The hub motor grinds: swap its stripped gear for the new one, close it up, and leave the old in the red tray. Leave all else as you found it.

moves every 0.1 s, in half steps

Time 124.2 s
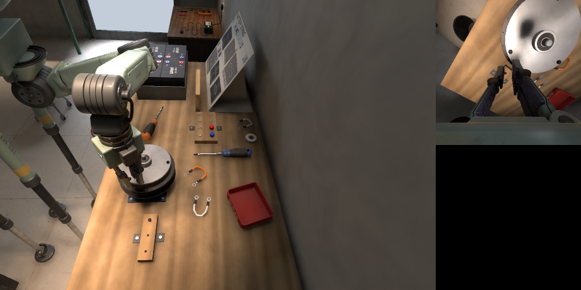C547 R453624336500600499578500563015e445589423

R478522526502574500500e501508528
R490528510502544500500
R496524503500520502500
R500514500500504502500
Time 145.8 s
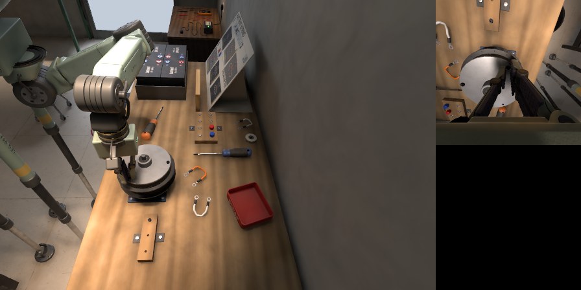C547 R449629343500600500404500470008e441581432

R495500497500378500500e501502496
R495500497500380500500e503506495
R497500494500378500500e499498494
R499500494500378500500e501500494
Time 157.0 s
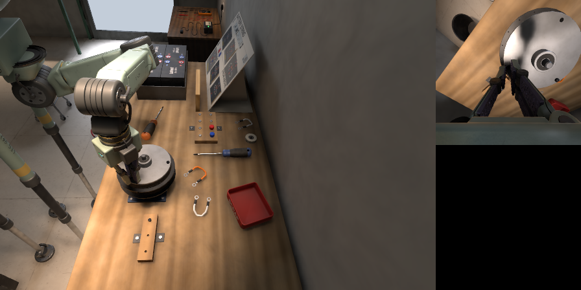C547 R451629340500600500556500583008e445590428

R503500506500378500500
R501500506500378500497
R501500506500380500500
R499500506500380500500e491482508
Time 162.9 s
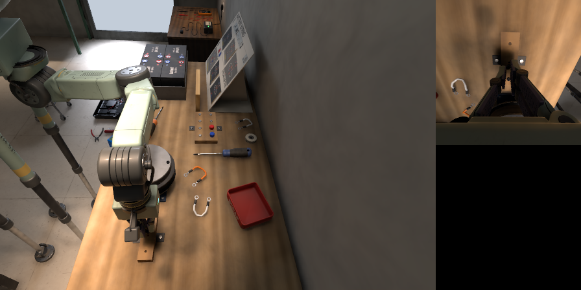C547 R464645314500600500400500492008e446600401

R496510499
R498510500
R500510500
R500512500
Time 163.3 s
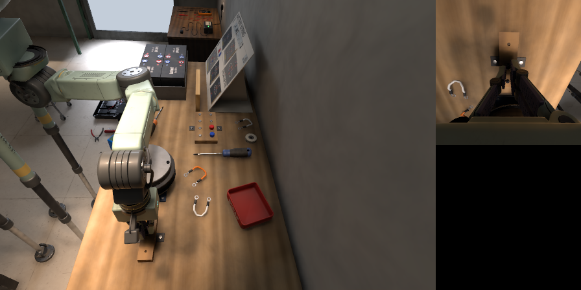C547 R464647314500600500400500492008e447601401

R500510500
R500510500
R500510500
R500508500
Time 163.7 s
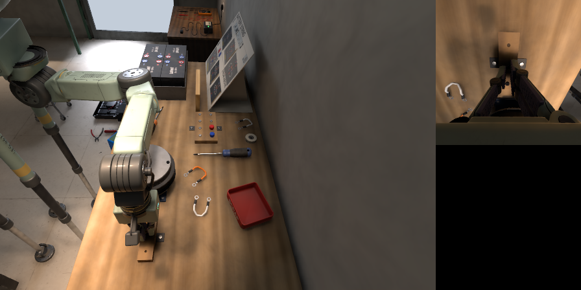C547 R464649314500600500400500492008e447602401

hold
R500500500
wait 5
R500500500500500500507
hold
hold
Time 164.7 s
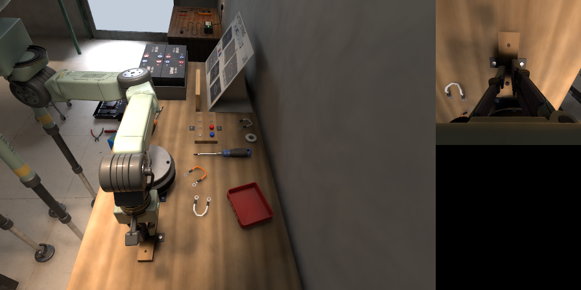C547 R464649314500600500400500492015e447602401

hold
hold
R500492502500502500500
R502480502500504500500
R506452511500530500500
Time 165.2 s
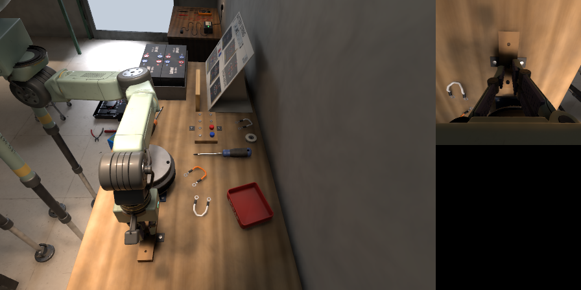C547 R464647314500600500400500493015e447601401

R509422529500572500500
R514412546500600500500e492446536
R515424552500610500500e493452540
R516438558500612500500
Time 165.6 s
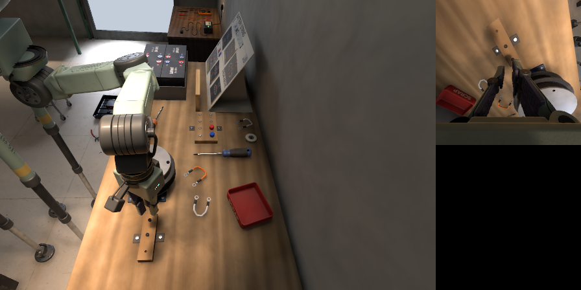C547 R467631323501600500416501555015e446592408

R517448562500614502500e498478545
R516460564502614502500e495474550
R516466568502616500500e497484551
R515476571500614500500e498494557
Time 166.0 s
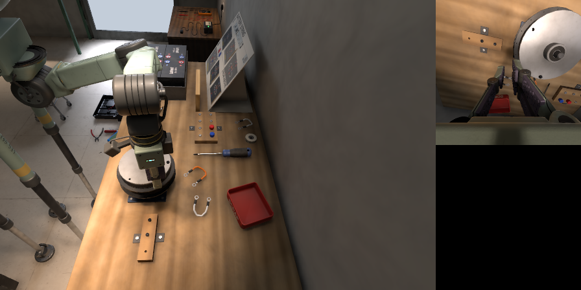C547 R470621336501600500485500599015e445588419

R515482574500614500500e493488564
R513498575502614500500e495502564
R511522571502612500500e495514566
R507540552502590502500e495512552
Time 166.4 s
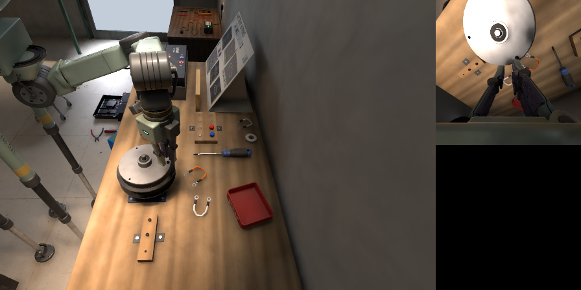C547 R473621352501600500564500577015e444589433

R504544524502560502500e499514529
R499536504500532500500
R500526500
R500514502
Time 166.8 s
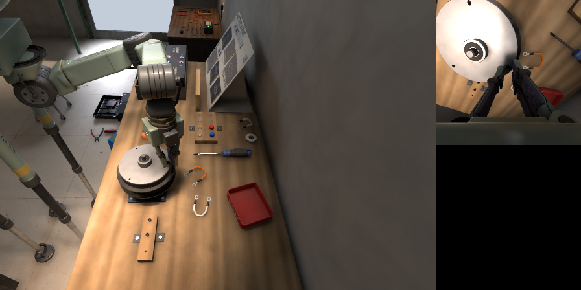C547 R474629355500600500584500555015e444592438

R500504500
hold
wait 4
R500502500500500500485
hold
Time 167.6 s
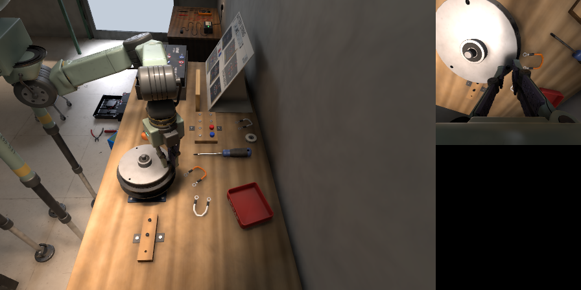C547 R474629356500600500583500555015e444592438

R500502498
hold
hold
hold
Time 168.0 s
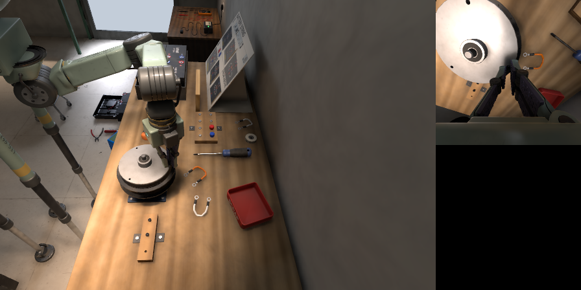C547 R474629355500600500583500555008e444592438

R502500500500488500500
R502500502500446500500
R505500503500404500500
R505500505500382500500
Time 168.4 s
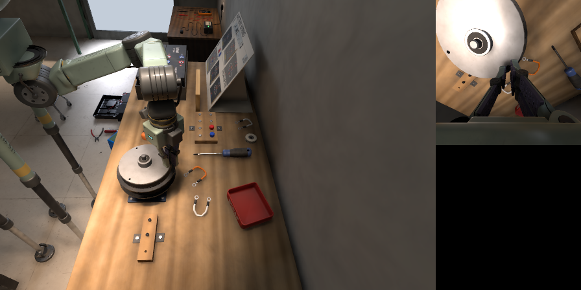C547 R474629356500600500558500581008e444590438

R503500506500378500500
R501500506500378500500
R501500506500380500500
R499500506500376500500
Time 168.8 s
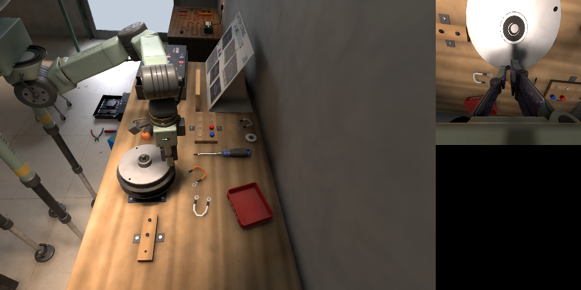C547 R474629357500600500473500596008e441585440

R497500507502378500500e491482506
R497500505502380500500e494490503
R497500505500380500500e495494505
R494500503500378500500e497500507
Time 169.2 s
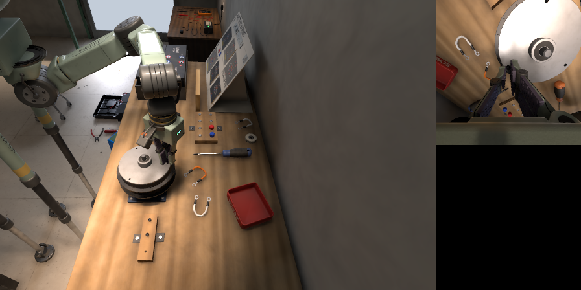C547 R473629358500600500408500539008e440582441

R494500503500378500500e501502504
R494500501500380500500e500502502
R494500499500378500500e496494501
R494500499500378500500e500500500
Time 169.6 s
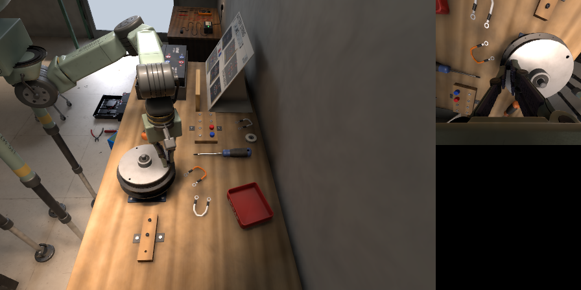C547 R472629358500600500412500452008e439581441

R495500497500380500500e500498498
R495500497500380500500e503504495
R497500494500376500500e501500496
R499500494500380502500e505506495
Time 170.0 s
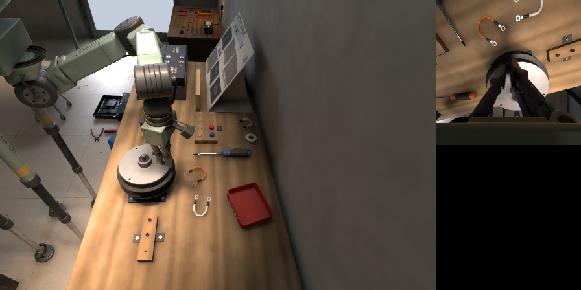C547 R471629357501600500482500402008e440581441

R499500494500378500500
R501500496500378500500e503504495
R501500496500378500500e501504496
R503500495500380500500e503504493
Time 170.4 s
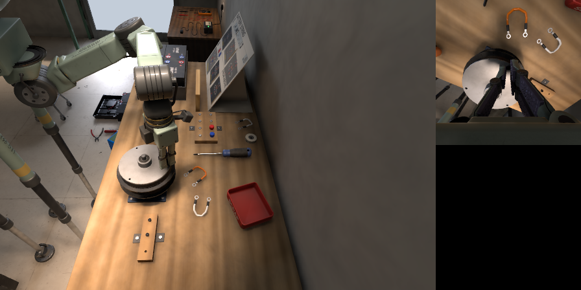C547 R472629356500600500565500424008e440582439

R504500497500378500500e501500496
R506500497500378500500
R506500499500392500500
R504500499500434500500
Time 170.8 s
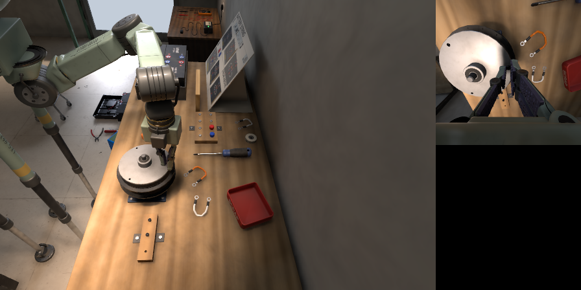C547 R473629355500600500600500500008e439579438

hold
R500500500
hold
R500500500500512498510
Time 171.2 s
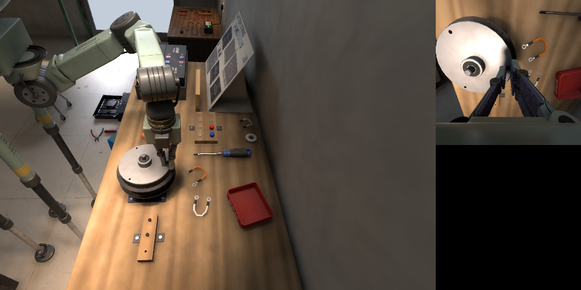C547 R473629355500600500599500511008e439578438

R496500501500554500506
R494500501500596500500e515534505
R494502501500616500500
R496502503500620500500
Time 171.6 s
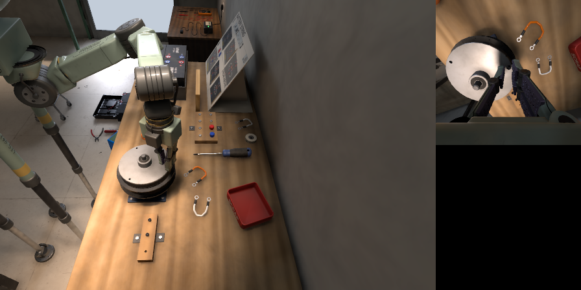C547 R472629355500600500588500453014e441583439

R497500505500620500500
R497500505500620500500
R497500507500622500500
R499500506502620500500
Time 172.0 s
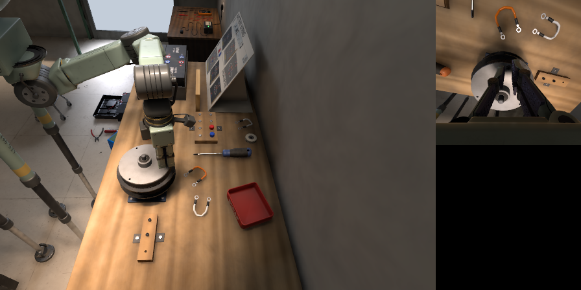C547 R471629356500600500518500402014e443589440

R501500506502620500500e500506502
R501500506500620500500
R503500506500618500500e501508506
R505500505500622500500e498494502
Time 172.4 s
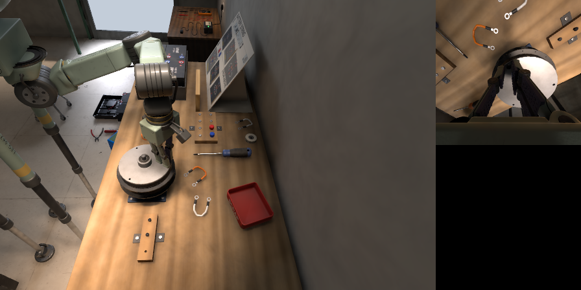C547 R472629358500600500435500424014e444591441

R505500503502622500500
R504500501500622500500e500496498
R506502499500620502500e500496498
R508500501500618500500
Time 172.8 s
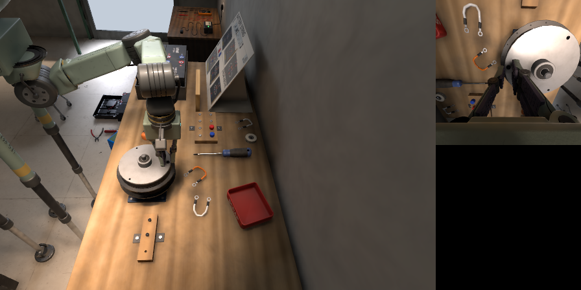C547 R473629358500600500400500502014e443590441

R506500499500622500500e499496496
R506500497500620500500
R505500495500622500500
R503502493500622500500e501496494
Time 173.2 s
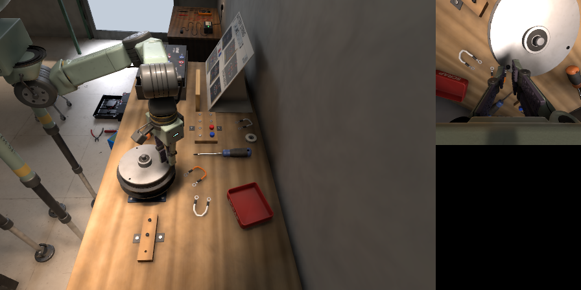C547 R474629358500600500440500580014e444592439

R503500493500620500500
R501500494500622500500
R499502494500622500500e499496496
R499500494500620500500e495484497
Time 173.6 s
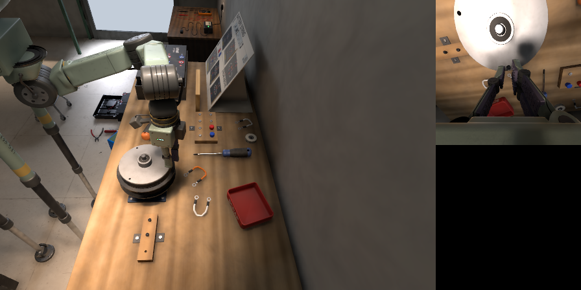C547 R474629356500600500524500597014e444591438

R497500494500622500500
R497502494500610500500
R498502498500566500500
R500500500500524500500
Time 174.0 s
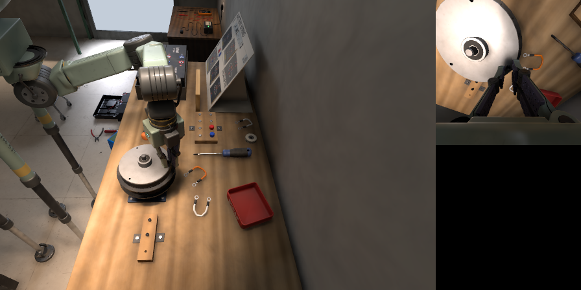C547 R474629355500600500583500556014e445593437

R500500500
hold
R500500500500488500493
R502500502500446500500
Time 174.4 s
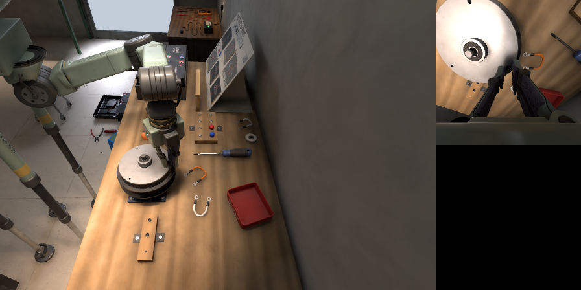C547 R474629355500600500582500557013e445593437

R503500506500402500500
R503500506500382500500
R501500506500380500500
R501500506500378500497
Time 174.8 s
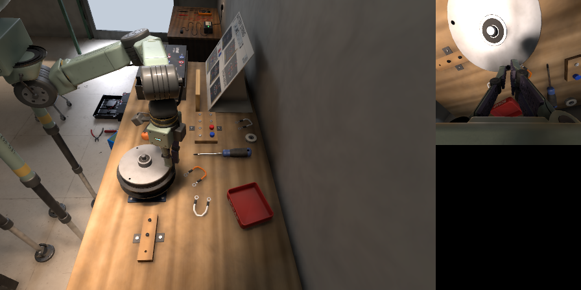C547 R474629356500600500517500598008e443589439

R499500506502378500500
R497498507502378500500
R497498507500376500500
R495500505500376500500e493486505
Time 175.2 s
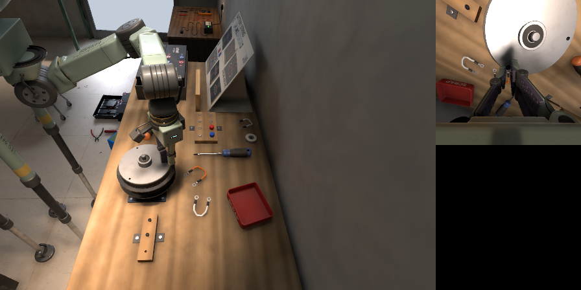C547 R474629358500600500433500575008e440582440

R494500503500380500500e495492505
R494500501500382500500e499500504
R494500501500378500500e499500504
R494500499500378500500e500502502
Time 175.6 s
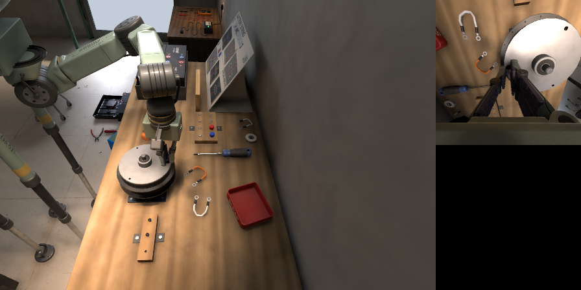C547 R473629358500600500400500494008e440582441

R494500499500382500500e500500500
R495500497500380500500e502504500
R495500497500380500500e502502498
R497500494500376500500e499496496
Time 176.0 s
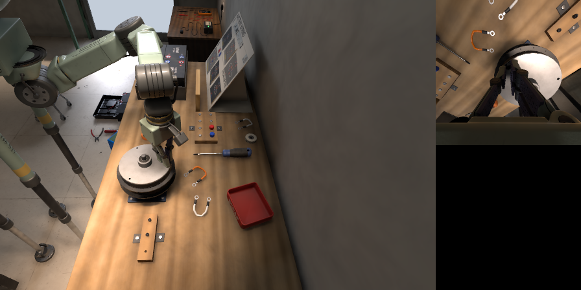C547 R471629357500600500441500419008e440582441

R499500494500378500500e501500496
R499500494500380500500
R501500494500380500500e501502496
R503500495500380500500e501502496
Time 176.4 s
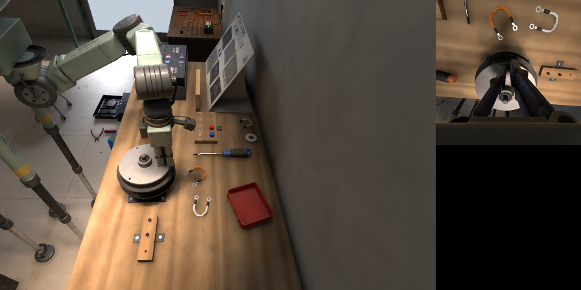C547 R471629356500600500525500403008e440581440

R503500495500376500500e505510495
R505500495500376498500e501500496
R506500497500380500500
R506500499500380500500
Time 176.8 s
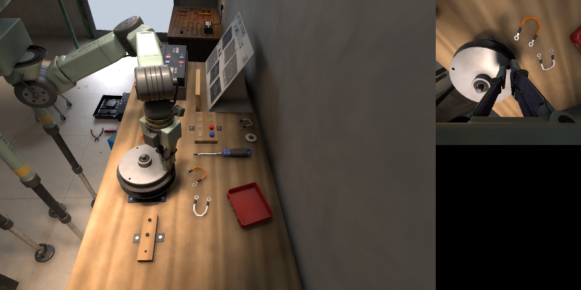C547 R472629355500600500592500460008e440580439

R506500501500390500500
R504500501500432500500
hold
hold
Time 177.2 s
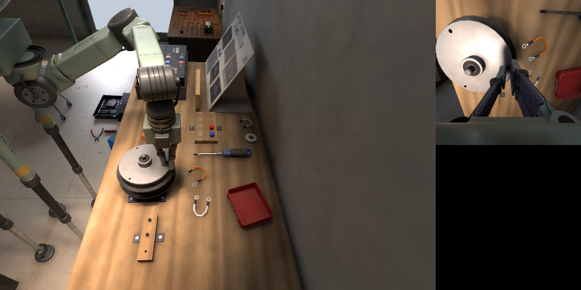C547 R473629355500600500599500511008e438576438

R498500500502508500506
R496500501502550500500
R494500501500594500500
R494500503500616500500e516538509
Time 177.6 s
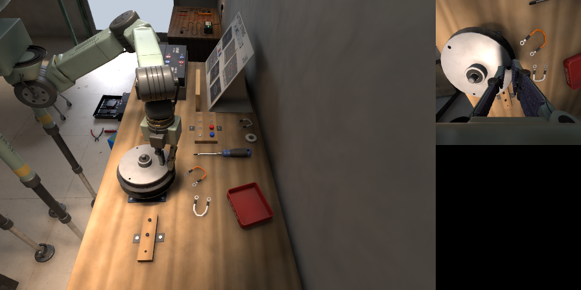C547 R472629355500600500597500476014e439578438

R494500503500622500500
R496500503500622500500
R497500505500622500500
R497500507500620500500
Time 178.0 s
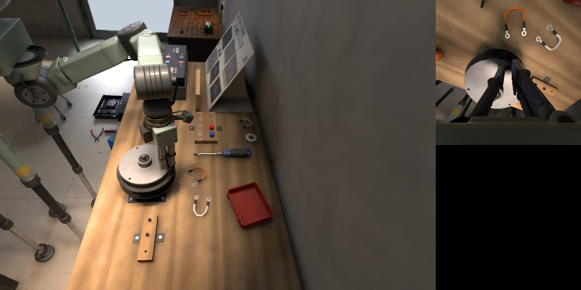C547 R471629356500600500542500409014e442586440

R499502506500620500500
R501502506500620500500
R501500506500622500500e504512501
R503500506502618500500e500502502
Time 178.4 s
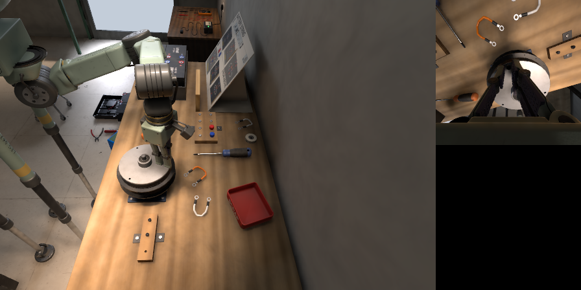C547 R471629357500600500456500410014e443590441

R505500505502622500500
R507500503500622500500e498494500
R506500501500622500500
R504500501500622500500
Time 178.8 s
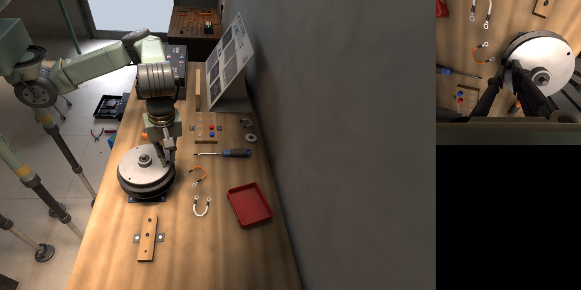C547 R473629358501600500402501478014e443590441

R506502499500622500500e500498498
R508500499500622500500
R506498497500620500500e501502496
R503500495500622500500e501494494
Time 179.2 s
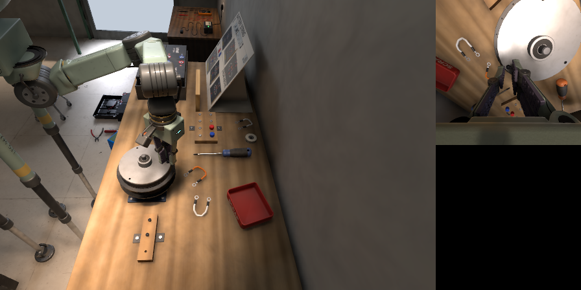C547 R474629358500600500422500562014e444591440

R503500495500622500500
R503500493500622500500e503500491
R503502493500622500500e499494494
R499500494500622500500
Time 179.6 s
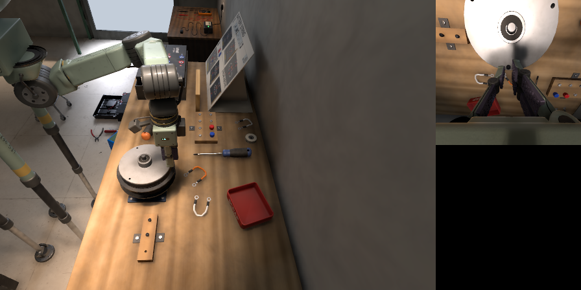C547 R474629357500600500501500600014e444590439

R497500494500620500500e505506491
R497500494500620500500e499494496
R497500494500614500500
R497500496500574500500
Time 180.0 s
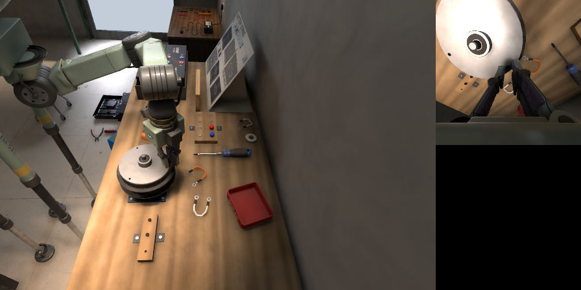C547 R474629355500600500577500564014e444591438

hold
hold
hold
R501500504500450498493
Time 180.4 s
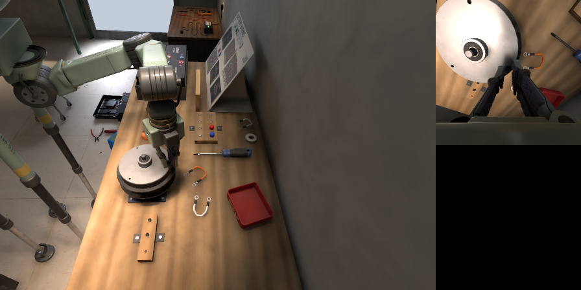C547 R474629355500600500583500555014e445592437

R503500506500402498500
R503498506500380500500
R503500506500380500500
R501500506500380500500e485466507
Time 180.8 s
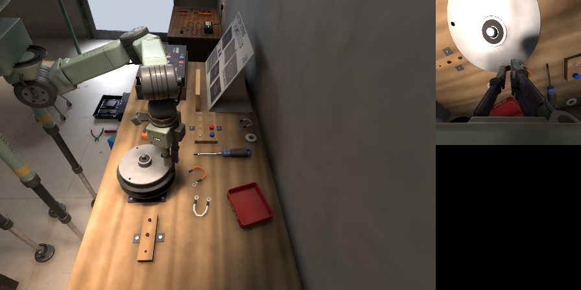C547 R474629356500600500518500598008e443587439

R501500506500380500497
R499500506500382500500
R499500506500380500500e495492507
R497500505500378500500
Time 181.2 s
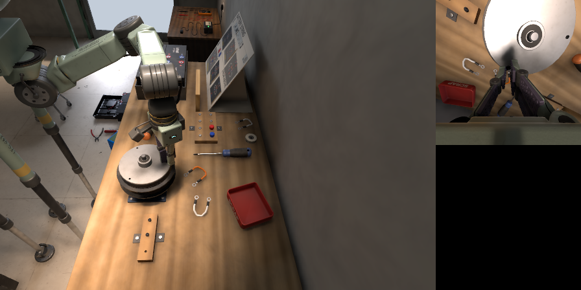C547 R474629357500600500436500577008e440582440

R495500505500376500500e499504506
R494500503500376500500e499500504
R494500503500378500500e503508504
R494500501500380500500
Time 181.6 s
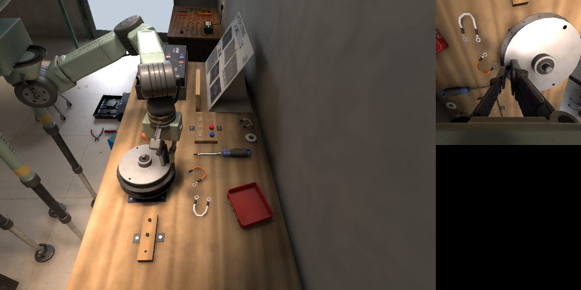C547 R473629358500600500400500498008e440582441

R494500499500378500500e500500500
R494500499500380500500e502502498
R495500497500382500500e504506497
R495500497500380500500e501500496
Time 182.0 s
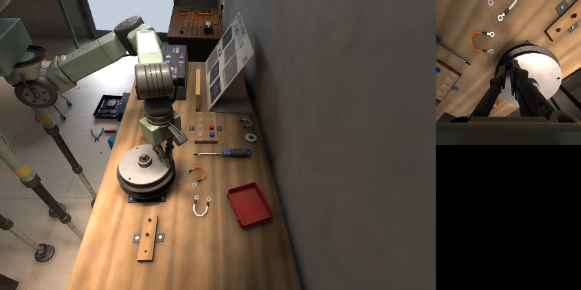C547 R472629357501600500439500421008e440582441

R497500496500378500500e499494496
R497500494500378500500e501500494
R499500494500380500500
R501500496498380500500e503502493
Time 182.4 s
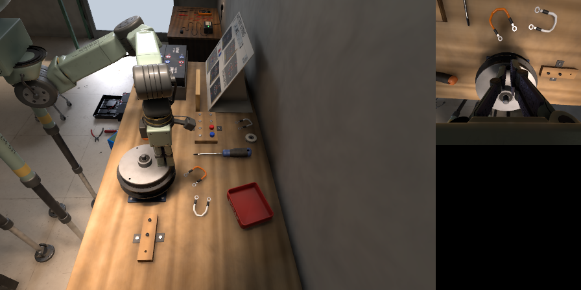C547 R471629356501600500524500403008e439581440

R501500496498378500500e503502495
R503500495500380500500e507508493
R503500495500378500500
R506500497498380500500e493484495
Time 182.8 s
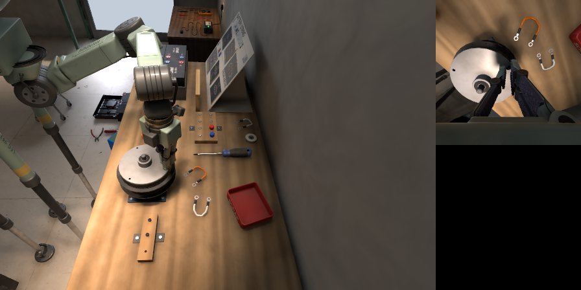C547 R472629355501600500591499459008e440581439

R506500499498388500500
R504500499500428500500
R502500500500474500500
R500500500500496500500
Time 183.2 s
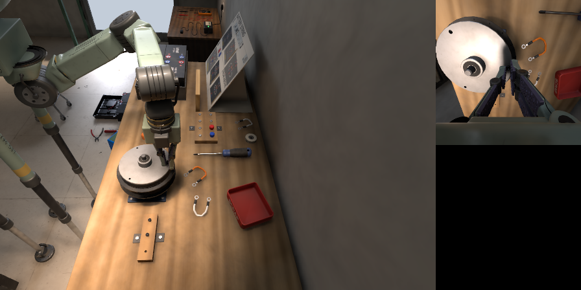C547 R473629355500600500599500511008e438578438

hold
R500500500500508500506
R498500500500550500500
R494500501500594500500
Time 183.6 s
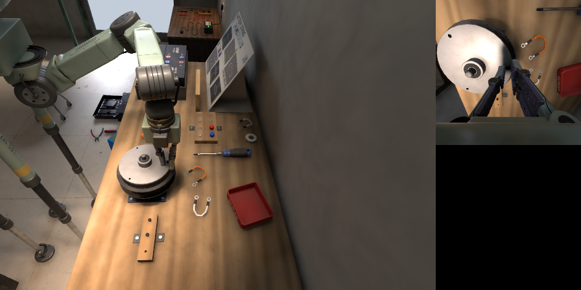C547 R473629355500600500600500496014e439579438

R494500501500616500500
R494500503502620500500
R494500503502620500500e514536501
R497500505500622500500
